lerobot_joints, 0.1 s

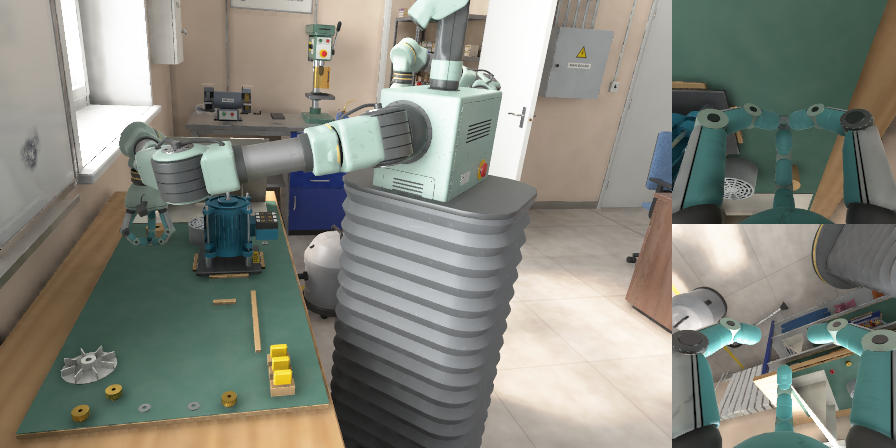R joints 123 81 -97 123 -124 138 90, 327 -407 317, 0 0 -100, 13 99 0, 53, tips 0 -34 135, 30 17 136, -30 18 136. L joints 73 54 -74 83 -136 109 70, 534 397 109, 1 1 -100, 20 98 1, 12, tips 0 14 132, 12 -7 132, -12 -7 132. Torso joints 449. Base. Camera -377 1006 576, 51 -78 -36, -82 -56 6
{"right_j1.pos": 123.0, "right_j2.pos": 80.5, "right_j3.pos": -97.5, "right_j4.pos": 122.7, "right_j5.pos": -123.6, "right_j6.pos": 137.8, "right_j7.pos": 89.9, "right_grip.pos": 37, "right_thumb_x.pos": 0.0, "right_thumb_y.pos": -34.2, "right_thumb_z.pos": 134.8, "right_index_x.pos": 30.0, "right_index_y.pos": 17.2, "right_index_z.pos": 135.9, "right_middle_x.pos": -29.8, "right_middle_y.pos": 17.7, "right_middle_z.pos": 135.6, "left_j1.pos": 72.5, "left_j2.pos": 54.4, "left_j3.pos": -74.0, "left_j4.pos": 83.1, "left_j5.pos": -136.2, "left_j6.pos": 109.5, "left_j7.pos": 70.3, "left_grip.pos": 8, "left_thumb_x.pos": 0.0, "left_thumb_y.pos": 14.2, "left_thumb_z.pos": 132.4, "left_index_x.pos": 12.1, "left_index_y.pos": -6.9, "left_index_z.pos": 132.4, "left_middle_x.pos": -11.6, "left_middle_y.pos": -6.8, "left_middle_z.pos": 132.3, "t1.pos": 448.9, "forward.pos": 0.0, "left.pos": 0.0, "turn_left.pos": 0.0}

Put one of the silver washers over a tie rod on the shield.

{"right_j1.pos": 123.0, "right_j2.pos": 80.5, "right_j3.pos": -97.5, "right_j4.pos": 122.7, "right_j5.pos": -123.6, "right_j6.pos": 137.7, "right_j7.pos": 89.9, "right_grip.pos": 38, "right_thumb_x.pos": 0.0, "right_thumb_y.pos": -34.6, "right_thumb_z.pos": 134.8, "right_index_x.pos": 30.1, "right_index_y.pos": 17.2, "right_index_z.pos": 136.0, "right_middle_x.pos": -29.8, "right_middle_y.pos": 17.9, "right_middle_z.pos": 135.5, "left_j1.pos": 76.8, "left_j2.pos": 55.1, "left_j3.pos": -73.9, "left_j4.pos": 94.5, "left_j5.pos": -136.7, "left_j6.pos": 117.3, "left_j7.pos": 77.9, "left_grip.pos": 0, "left_thumb_x.pos": 0.0, "left_thumb_y.pos": 11.3, "left_thumb_z.pos": 130.8, "left_index_x.pos": 7.9, "left_index_y.pos": -4.2, "left_index_z.pos": 129.8, "left_middle_x.pos": -7.2, "left_middle_y.pos": -4.0, "left_middle_z.pos": 129.7, "t1.pos": 448.9, "forward.pos": -0.1, "left.pos": 0.0, "turn_left.pos": 0.0}
